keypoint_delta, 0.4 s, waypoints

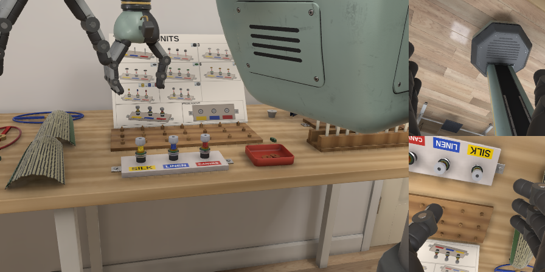R -136 160 773, 0 100 -1, -88 0 -47, 78, tips 0 -49 145, 23 47 146, 0 47 147, -23 47 147. L -209 74 514, 0 100 0, 81 0 59, 126, tips 0 76 145, 23 -74 147, 0 -74 147, -23 -74 147. Base. Camera 356, 1 34 94, 100 -2 0

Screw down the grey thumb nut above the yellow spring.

done
